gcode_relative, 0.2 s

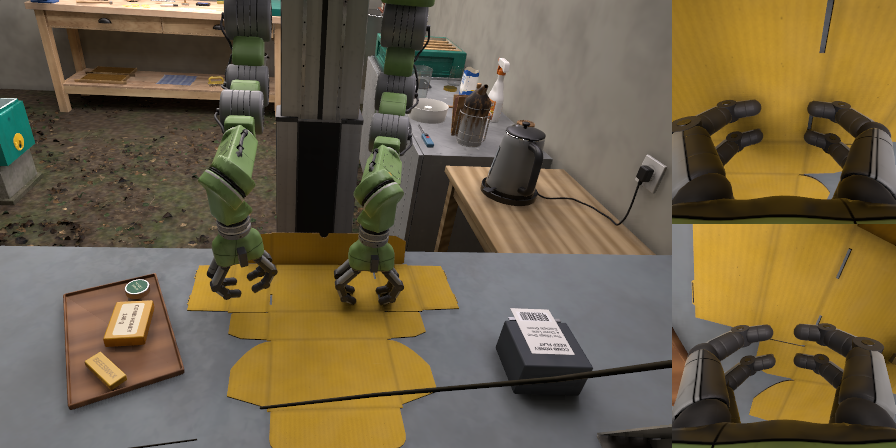R 615 -173 47, -7 7 -99, -32 94 9, 20, tips 18 -18 130, 18 18 130, -18 18 131, -18 -18 130. L 594 81 1, 7 -1 -100, 1 100 -1, 45, tips 19 30 130, 18 -31 130, -18 -31 131, -18 31 131. Base. Camera 1347 -79 674, -84 9 -54, 7 100 6

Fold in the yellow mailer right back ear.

T1 G91 G1 X6.4 Y-8.2 Z-12.5 A1.7 B2.9 C-7.1 S19.9
T2 G91 G1 X0.0 Y0.0 Z0.0 A0.0 B0.0 C0.0 S70.5
T2 M100 (thumb) 0.2 1.0 0.1
